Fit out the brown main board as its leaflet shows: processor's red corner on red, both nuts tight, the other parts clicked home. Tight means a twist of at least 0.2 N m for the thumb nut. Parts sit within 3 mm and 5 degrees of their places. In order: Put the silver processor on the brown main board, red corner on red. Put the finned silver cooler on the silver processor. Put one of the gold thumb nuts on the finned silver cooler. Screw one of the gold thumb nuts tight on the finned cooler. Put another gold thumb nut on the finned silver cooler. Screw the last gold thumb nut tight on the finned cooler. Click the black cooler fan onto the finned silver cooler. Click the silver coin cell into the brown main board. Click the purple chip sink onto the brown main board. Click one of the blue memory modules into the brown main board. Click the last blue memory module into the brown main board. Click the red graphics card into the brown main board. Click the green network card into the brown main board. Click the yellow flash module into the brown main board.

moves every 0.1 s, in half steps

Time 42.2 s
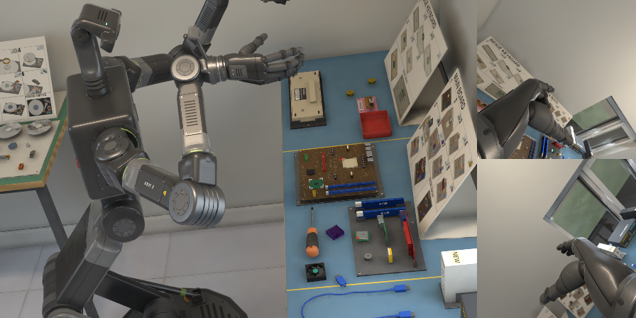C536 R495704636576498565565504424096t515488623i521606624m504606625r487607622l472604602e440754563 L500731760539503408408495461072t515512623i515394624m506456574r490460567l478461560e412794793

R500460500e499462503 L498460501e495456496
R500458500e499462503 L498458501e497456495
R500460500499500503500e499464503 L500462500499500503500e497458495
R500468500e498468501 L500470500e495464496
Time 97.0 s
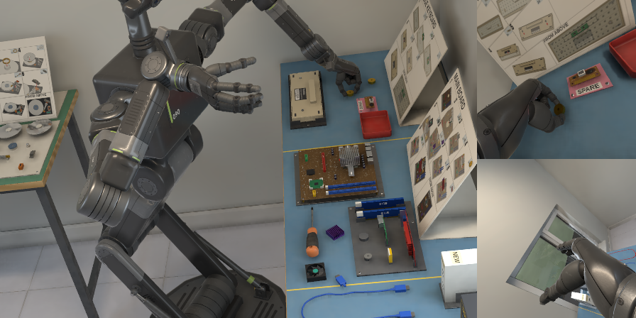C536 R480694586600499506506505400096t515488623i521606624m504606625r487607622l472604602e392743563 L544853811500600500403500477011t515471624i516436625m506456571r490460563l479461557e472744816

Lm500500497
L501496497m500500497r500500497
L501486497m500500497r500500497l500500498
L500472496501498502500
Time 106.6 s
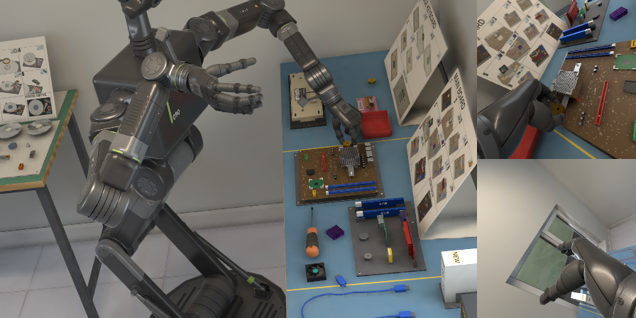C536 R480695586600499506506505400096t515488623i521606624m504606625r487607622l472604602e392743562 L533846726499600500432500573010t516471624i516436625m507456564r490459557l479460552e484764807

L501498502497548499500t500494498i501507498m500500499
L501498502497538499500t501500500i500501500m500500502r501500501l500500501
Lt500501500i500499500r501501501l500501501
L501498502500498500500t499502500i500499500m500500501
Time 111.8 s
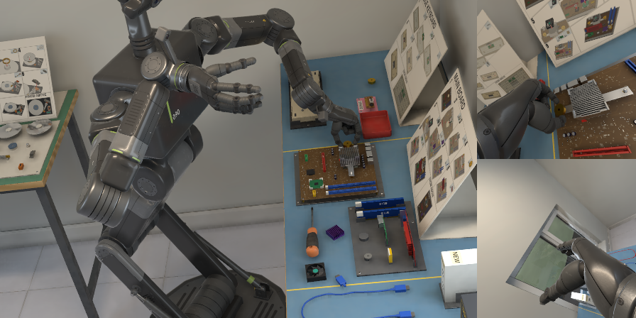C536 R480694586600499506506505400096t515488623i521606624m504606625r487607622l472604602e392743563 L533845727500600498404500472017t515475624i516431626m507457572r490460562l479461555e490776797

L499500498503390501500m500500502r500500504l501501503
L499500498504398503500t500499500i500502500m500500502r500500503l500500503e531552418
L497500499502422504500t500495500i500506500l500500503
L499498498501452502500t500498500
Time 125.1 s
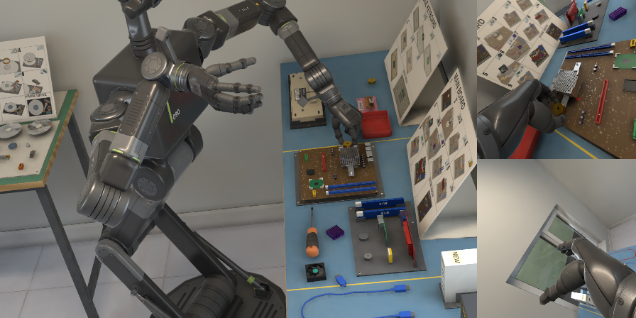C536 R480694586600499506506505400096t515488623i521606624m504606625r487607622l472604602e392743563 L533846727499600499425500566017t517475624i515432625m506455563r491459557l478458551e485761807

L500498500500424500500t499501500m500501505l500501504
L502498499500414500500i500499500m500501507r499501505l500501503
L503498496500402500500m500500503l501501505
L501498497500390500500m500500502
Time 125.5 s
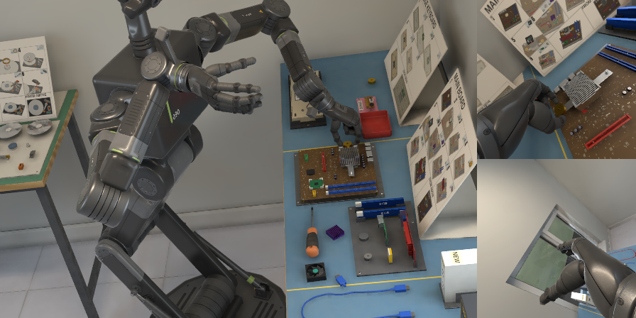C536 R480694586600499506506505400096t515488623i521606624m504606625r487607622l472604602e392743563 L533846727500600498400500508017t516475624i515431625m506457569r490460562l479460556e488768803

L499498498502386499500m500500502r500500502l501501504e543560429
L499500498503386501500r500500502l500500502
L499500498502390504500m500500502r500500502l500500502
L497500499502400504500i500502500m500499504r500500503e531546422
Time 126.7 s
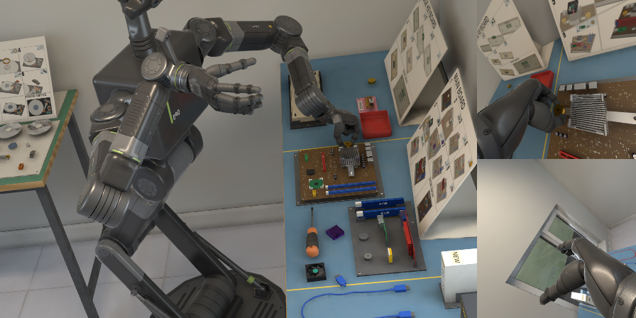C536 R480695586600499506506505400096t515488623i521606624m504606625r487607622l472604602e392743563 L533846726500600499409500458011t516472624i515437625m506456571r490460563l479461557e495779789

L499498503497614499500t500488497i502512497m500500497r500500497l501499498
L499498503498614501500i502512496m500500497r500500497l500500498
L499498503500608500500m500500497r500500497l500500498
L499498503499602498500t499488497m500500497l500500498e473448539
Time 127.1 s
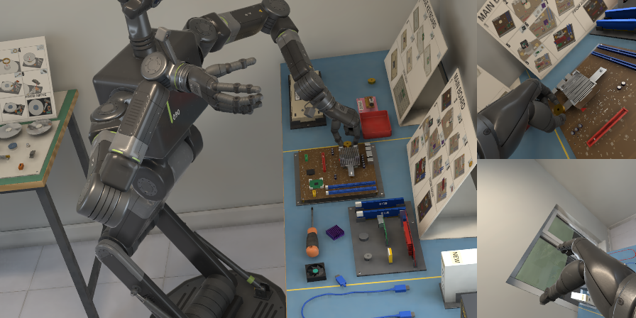C536 R480695586600499506506505400096t515488623i521606624m504606625r487607622l472604602e392743562 L533846726500600500406500535011t517472624i515437625m506456568r490460560l479460554e487767803

L499498503497588499500m500500497r500499497l500499498
L499498503497572499500
L499498503498558501500t498490497m500500497l500499498
L502498504498552501500t498491498i502511497r500499499
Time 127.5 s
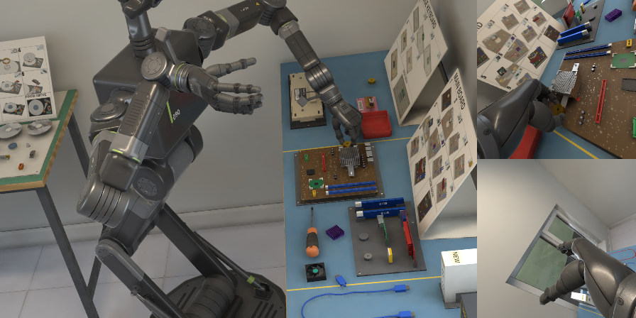C536 R480695586600499506506505400096t515488623i521606624m504606625r487607622l472604602e392743562 L533846726499600499435500576011t517471624i515436625m507456564r490459557l478459552e486761806

L502498504497542499500t500497499i501505499m500500499l501500500
L503496501499530498500t501501500i500501500m500500502r500500501l500501501
L503496501500518500500t500501500i500499500r500501501
L501498502t500502500i500499500l500500501
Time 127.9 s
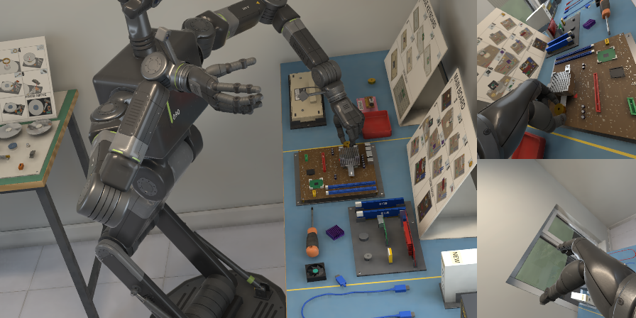C536 R480695586600499506506505400096t515488623i521606624m504606625r487607622l472604602e392743562 L533846726500600499451501587013t518473624i515434625m507456565r490459558l478460552e487759806

Lt499502500i500498500
hold
hold
L500500500500494500500
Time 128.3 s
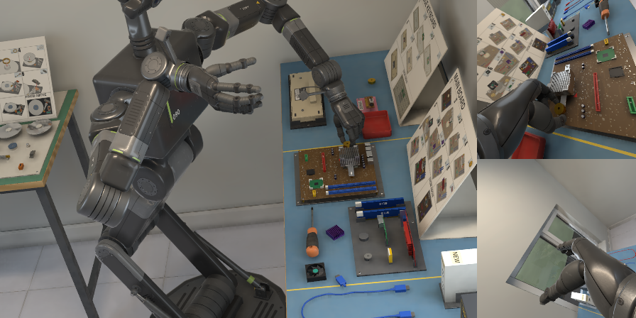C536 R480694586600499506506505400096t515488623i521606624m504606625r487607622l472604602e392743563 L533846727500600499451501587016t517475624i515433625m507456566r490459558l478459553e486759806

L500500500500484500500t499501500i500499500m500501503r500500502l500501502
L497500499501470502500m500501505r500500506l500501504
L497498499501458502500t499501500i500499500m500500504
L499498498500450500500i500499500m500499504r500500504l500500503
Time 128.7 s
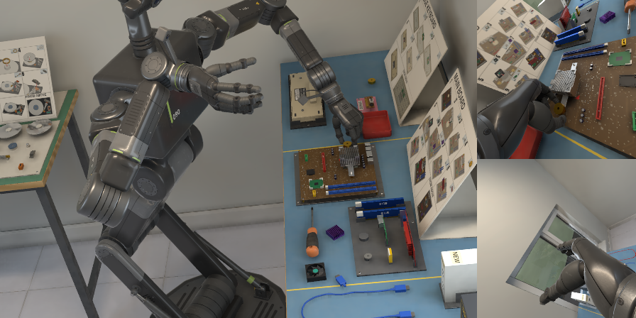C536 R480694586600499506506505400096t515488623i521606624m504606625r487607622l472604602e392743563 L533846727499600499432500573017t516475624i515431625m507456570r491460563l478460557e486760806

L499498498500440500500m500500502
L499498498500424500500t499500500m500500502r500500502l500500502
L502498499500414500500m500500502
L501498497502402499500l501501501
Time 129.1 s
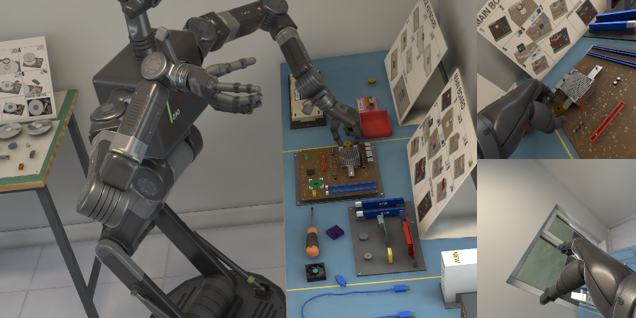C536 R480694586600499506506505400096t515488623i521606624m504606625r487607622l472604602e392743563 L533846727499600498406500535017t515476624i515431626m507456573r491460565l478460559e486765805

L502498499502392499500m500500502e540550444
L501498497500386500500
L499500498501384502500
L497500499502390504500e539552416
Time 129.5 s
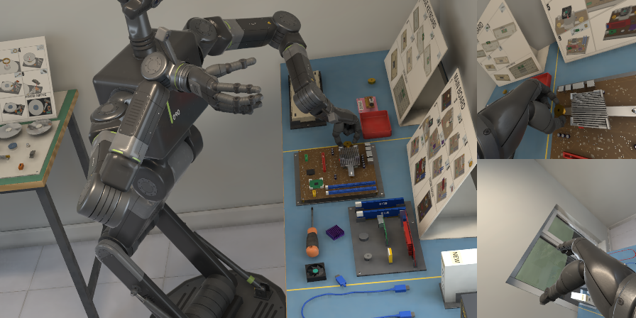C536 R480695586600499506506505400096t515488623i521606624m504606625r487607622l472604602e392743563 L533846726501600498414499450018t515476624i515431625m507456574r491460566l479461559e494776792

L497500499504402503500t500499500i500502500
L499498498504428503500t500496500i500505500
L497502499502458504500
L498500501501486502500t500496500i500505500
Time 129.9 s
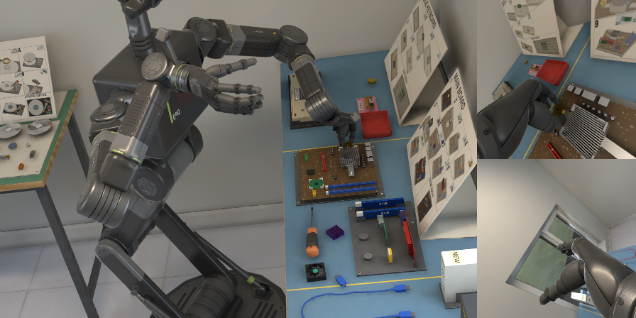C536 R480695586600499506506505400096t515488623i521606624m504606625r487607622l472604602e392743562 L533846726500600499444499417013t515473624i515435626m507456574r491460566l479461559e498783780

L499498503500510500500i500504499
L498498501500542500500t501492498i501508497m500500497r499500498l500499498
L499500503500572500500t501487496i502513495r500500497
L498500501500594500500t500487496m500500497r500500497l501500497e478452569
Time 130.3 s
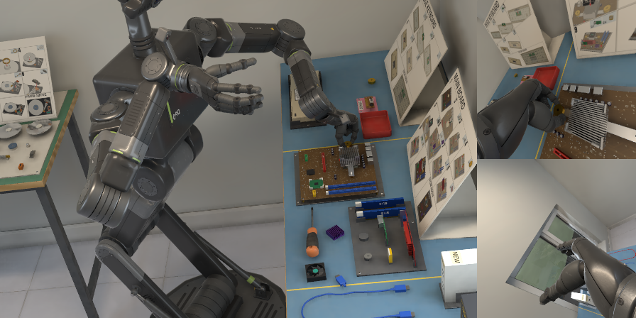C536 R480695586600499506506505400096t515488623i521606624m504606625r487607622l472604602e392743563 L533846726500600499424499435011t516472624i515437625m507456572r490460564l479460558e497781785

L499498503499608498500t500486497i502512497m500500497r500500497l501499498
L499498503499614498500t499486497m500500497r500500497l501500498
L499498503499616498500m500500497r500500497l500500498
L499498503499610498500m500500497r500500497l500500498
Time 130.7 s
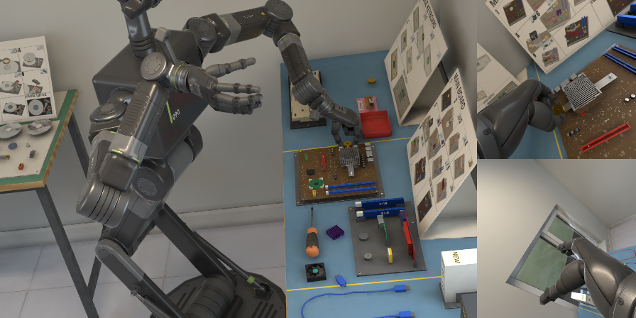C536 R480694586600499506506505400096t515488623i521606624m504606625r487607622l472604602e392743563 L533846726500600500400500508011t517471624i516436625m507456569r490460560l479460555e490769800

L499498503498602501500e473446542
L500500504498588501500t498488496i501513496m500500497r500499497l500499498
L502498504497570499500
L502498504497558499500m500500497l500499498
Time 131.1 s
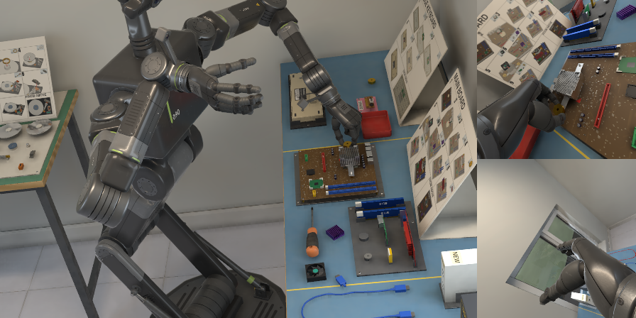C536 R480695586600499506506505400096t515488623i521606624m504606625r487607622l472604602e392743562 L533846726499600499428500569010t517471624i515436625m507456565r491459557l479459552e486761806

L502498504499552498500t498490497i502512496r499499499
L504498503499544498500t500496499i501505499m500499500r500499500l500500501
L504498503499532498500t500501500i500499500m500500502r500500501
L502498504500512500500i500499500
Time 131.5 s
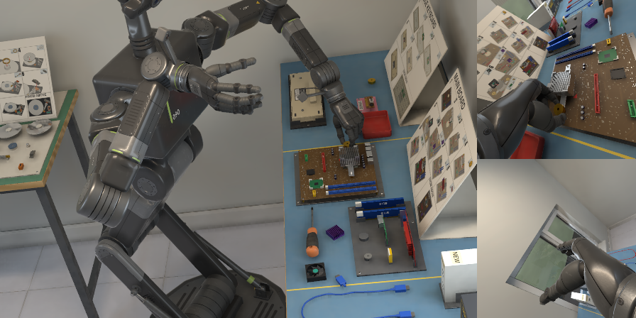C536 R480695586600499506506505400096t515488623i521606624m504606625r487607622l472604602e392743562 L533846726500600499448501586012t518472624i515435625m507456564r490458557l478459552e487759806

L502498504500492500500t499502500i500499500
L500500500499472503500t499502500i500499500
L500500500499458503500t500503500i500498500
L500498500500450500500t500501500
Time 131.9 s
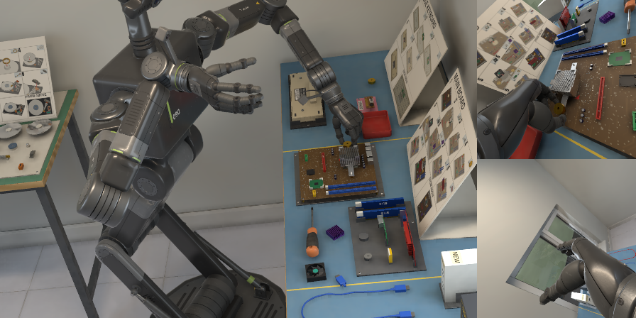C536 R480694586600499506506505400096t515488623i521606624m504606625r487607622l472604602e392743563 L533846727499600499432500573016t517475624i515432626m507456565r490459558l478459553e486760806

L500498500502438499500m500500501r500501501
L499498498500424500500t499501500i500499500m500500504r500500502l501502503
L501498497500414500500m499500506r500500502
L501498497500402500500m499500506r500500504l500501502e531538461
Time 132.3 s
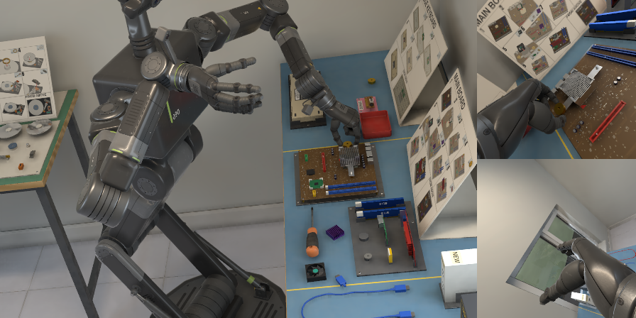C536 R480694586600499506506505400096t515488623i521606624m504606625r487607622l472604602e392743563 L533846727499600499404500527017t516475624i515430626m506456570r491459560l479461555e487765805

L501498497500392500500m500501503r500500504l500500502
L501498497502386499500t499500501m500500502r499500504
L499500498503386501500m500500502l500500502
L497500499502392504500t499500500r500500502l500500502e539550417
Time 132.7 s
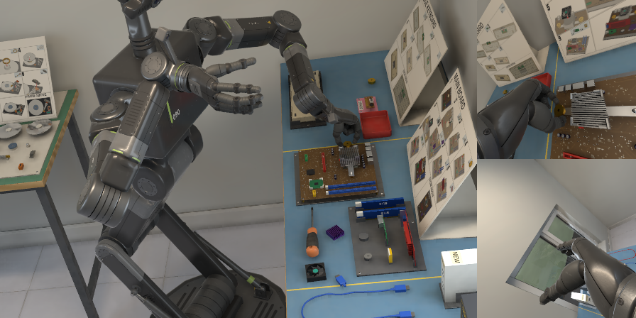C536 R480695586600499506506505400096t515488623i521606624m504606625r487607622l472604602e392743563 L533846727501600498414500449018t515476625i515430626m506457573r490459564l478461557e495776792

L497500499502402504500t500497500i500503500r500501502l500500503
L499498498504428503500t500494500i500506500
L497500499504458503500i500506500r500500501
L498498501501488502500t500498499i500502499
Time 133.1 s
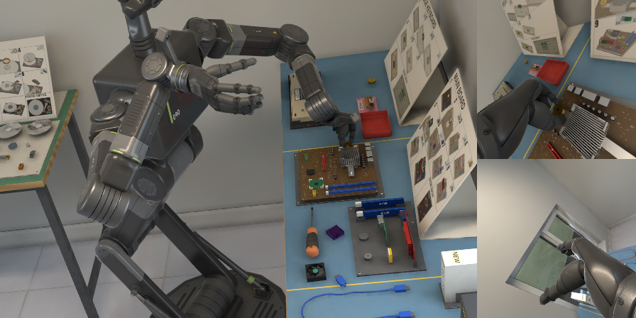C536 R480695586600499506506505400096t515488623i521606624m504606625r487607622l472604602e392743563 L533846726500600500444500417012t514473625i515435626m506457574r490460566l478461560e499782780

L499498503500510500500t501494498i501505498m500500499r500500499l501500499
L499500503500542500500t501489497i501510497m500500497r500500497l501500497
L501498502500570500500t502485496i502513496
L500498500499594498500t501486496m500500497r500500497l501500497e477452567
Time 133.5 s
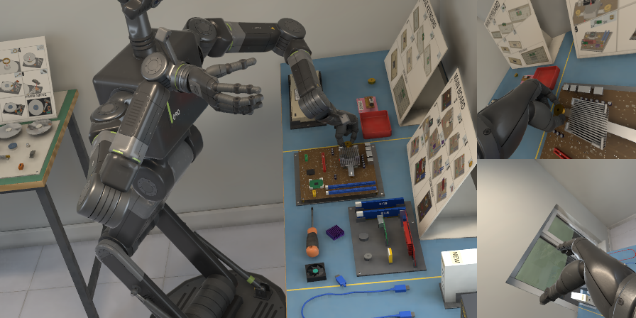C536 R480695586600499506506505400096t515488623i521606624m504606625r487607622l472604602e392743563 L533846726500600500419500441011t516472624i516437625m506457571r490460564l479461557e497780785

L500498500499608498500t501485496m500500497r500500497
L498498501499616498500t500485496m500500497r500500497l501500498
L499498503498616501500m500500497r500500497l500500498
L499498503498610501500m500500497r500500497l500500498
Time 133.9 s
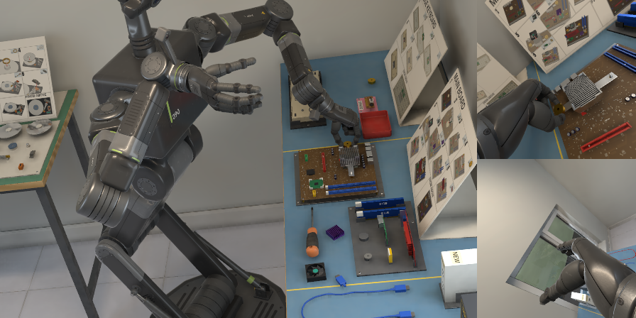C536 R480695586600499506506505400096t515488623i521606624m504606625r487607622l472604602e392743563 L533846726499600500400499508010t516471624i516436625m507457568r490460561l479461555e490769800

L501498502497602499500e472452540
L498498501497588499500m500500497r500499498l500499498
L501498502497572499500
L501498502497558499500
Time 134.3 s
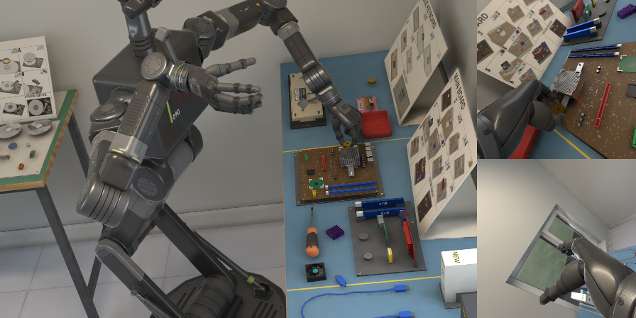C536 R480695586600499506506505400096t515488623i521606624m504606625r487607622l472604602e392743562 L533846726499600499428500569010t516470624i516436625m507457564r490459558l479460552e486761806

L501498502499552498500t499489497i501512497m500499499r500499499l500499499
L501498502499544498500t500496499i501505499
L503496501499532498500t500501500i501500500m500500501r500500501l500500501
L503496501497518499500t500501500i501499500r500501501l500501501
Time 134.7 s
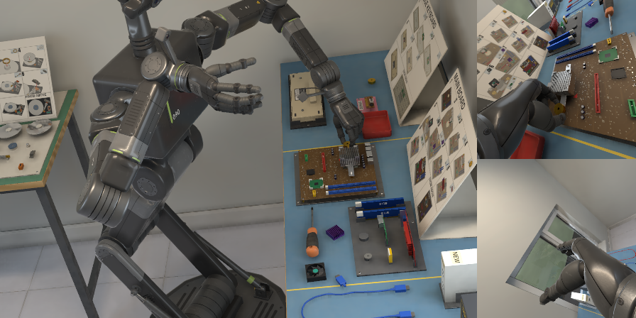C536 R480695586600499506506505400096t515488623i521606624m504606625r487607622l472604602e392743562 L533846726500600499448501585012t517471624i516434625m507456564r490459557l478459552e487759806

L502498499498508501500t499502500i500499500
Lt499502500i499498500
hold
Li500500499
Lt499502500i500500499m500501503r500500502l501500502
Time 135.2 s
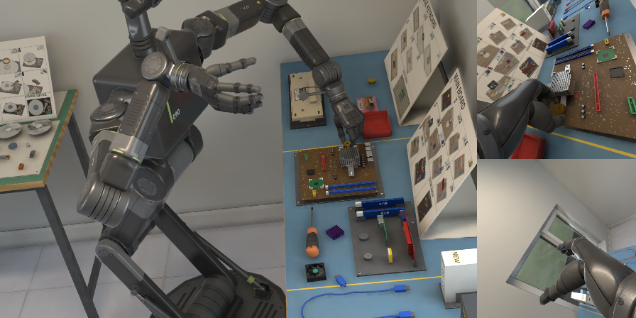C536 R480694586600499506506505400096t515488623i521606624m504606625r487607622l472604602e392743563 L533846726499600498451501587015t516474624i515432625m507456565r491460558l478460553e487759806

Li500499500m500500506l500500503
L497500499m500500506r499499504l500501503
Lm500500505r500500504l500500502
Li500499500m500500502r500500504l500500502
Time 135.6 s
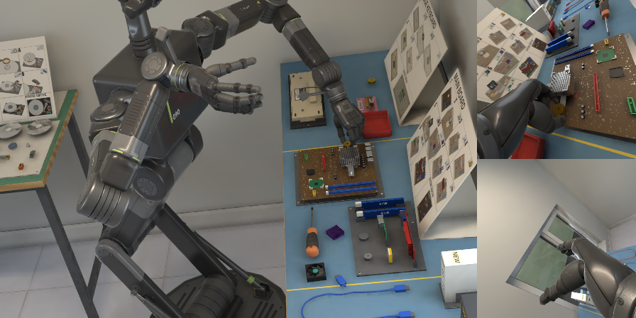C536 R480694586600499506506505400096t515488623i521606624m504606625r487607622l472604602e392743563 L533846726499600498451501587017t515476624i515431625m507457571r490459562l478461556e487759806

Lm500500502r500501503
Lm500499502r500500502l500500502
L500498500502498499500
L500498500502490499500
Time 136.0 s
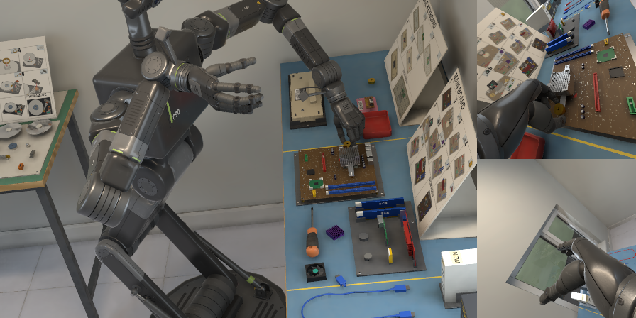C536 R480694586600499506506505400096t515488623i521606624m504606625r487607622l472604602e392743563 L533846726499600498451501587017t515476624i516431625m507456573r490460565l478460558e487759806

L499498498500478500500l501500501
L497500499501464502500
L498500501501452502500
L500498500500444500500
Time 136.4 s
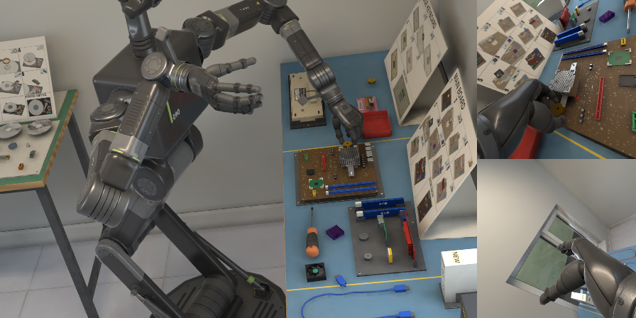C536 R480694586600499506506505400096t515488623i521606624m504606625r487607622l472604602e392743562 L533846727499600499432500573018t515476624i516430625m507456574r490460566l479460559e486760806

L499498498500432500500
L501498497500420500500
L501498497499408498500e524534469
L501498497500396500500
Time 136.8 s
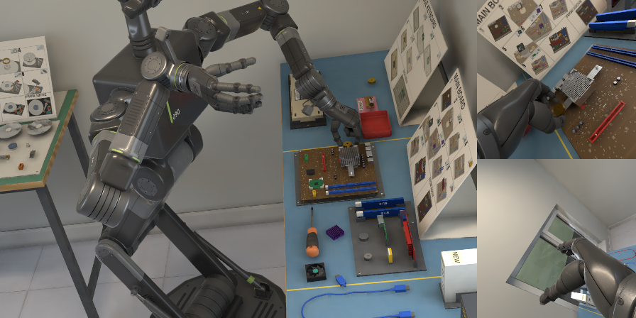C536 R480694586600499506506505400096t515488623i521606624m504606625r487607622l472604602e392743562 L533846727499600498404500527018t515476624i516430625m507456574r490460566l479460559e488766803

L501498497500388500500
L499498498503386501500e547554422
L498500501504388503500
L499498498504394503500
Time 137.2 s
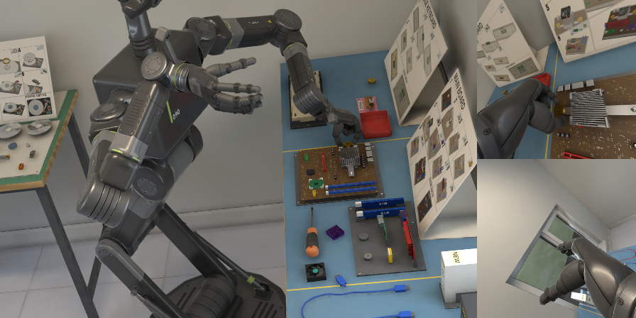C536 R480694586600499506506505400096t515488623i521606624m504606625r487607622l472604602e392743563 L533846726501600498413500450018t515476624i516430625m507456574r490460566l479460559e496776789

L497500499502412504500t500495500i500503500
L497500499501442502500e517520457
L498500501501474502500i500503500
L498498501503500501500t500501500i500503500
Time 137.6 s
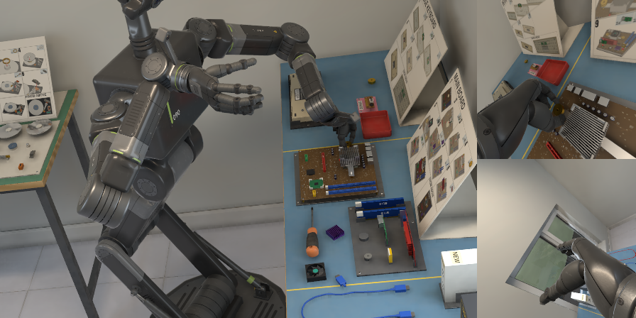C536 R480695586600500506506505400096t515488623i521606624m504606625r487607622l472604602e392743563 L533846726501600499444499417013t515472624i516433625m507456574r490460566l479460559e500781780

L499498503500526500500i500503500
L499500503500556500500i500501500
L498500501500584500500t500494499i500503499
L498498501500602500500t501489498i501507498m500500497r500500497l500500498
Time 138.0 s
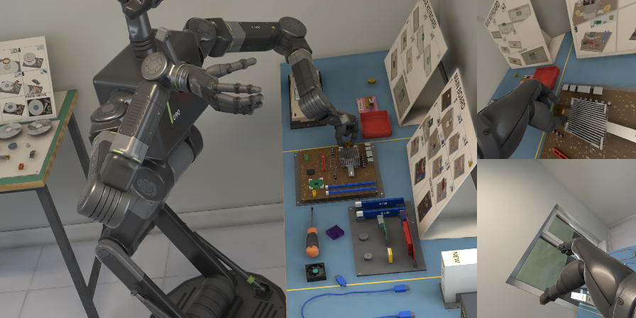C536 R480695586600499506506505400096t515488623i521606624m504606625r487607622l472604602e392743563 L533846726500600499419500442013t515473624i516435625m507456574r490460566l479460559e497778787

L498498501499612498500t501486496i501510497e461444580
L499498503499614498500t500486496i502511497m500500497r500500497l501500497
L499496503497612499500i502511497m500500497r500500497
L501496502497604499500m500500497l501499498
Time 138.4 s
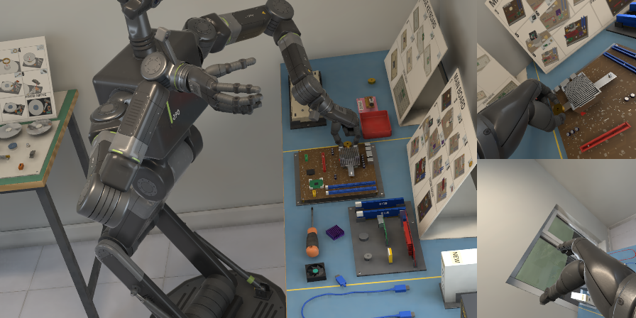C536 R480694586600499506506505400096t515488623i521606624m504606625r487607622l472604602e392743563 L533846726500600499402500518010t517471624i516435625m507456570r491460562l479460556e489767802

L501498502498596501500t498487497i501512497m500500497r500500497l500500498e479456529
L501498502499580498500m500500497l500500498
L501496502497562499500i501513496m500500497r500500497l500500498
L501498502498554501500
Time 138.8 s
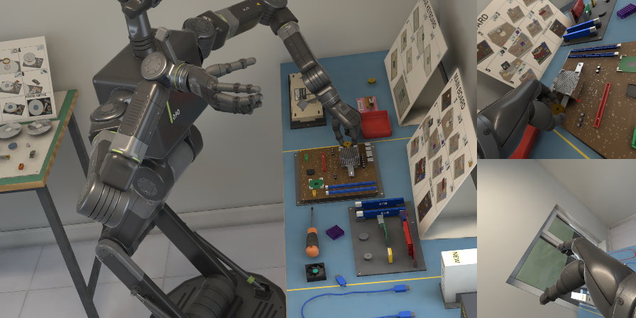C536 R480695586600499506506505400096t515488623i521606624m504606625r487607622l472604602e392743562 L533846726499600499427500569010t516470624i515435625m507456566r491460559l479460553e486760806

L503498501498548501500t499492498i501508498
L503498501499538498500t500498500i500502500m500500501r500500501l500500501
L503498501499524498500t500501500i500499500
L503498501500504500500t500501500i501499500
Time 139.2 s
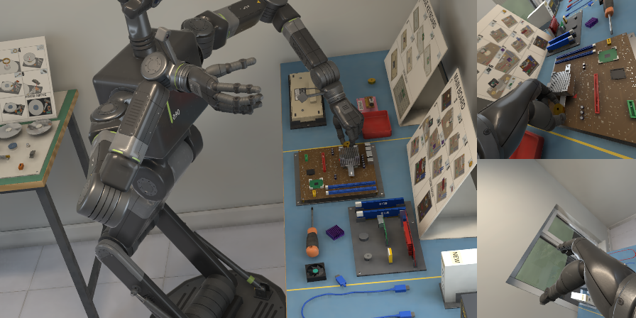C536 R480695586600499506506505400096t515488623i521606624m504606625r487607622l472604602e392743562 L533846726500600499449501586012t517472625i515434625m507456566r491460559l479460554e487758805

L501498502500484500500t499502500i500498500
L500500500500466500500t499502500i500498500
L499500498500454500500i500498500
L499498498500448500500t500503500m500500502r500500502l500500501
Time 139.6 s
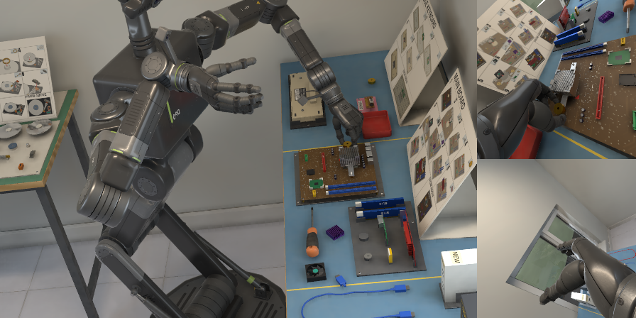C536 R480694586600499506506505400096t515488623i521606624m504606625r487607622l472604602e392743563 L533846727500600499433500574015t516474625i515432625m507456566r491460559l479460554e486760806

L499498498500436500500t500502500m500501505l501501502
L500498500500422500500t499501500m499500505l501502503
L501498497500410500500m499500505r500500502
L501496497500398500500i499500500m500500502l500500502e535538456
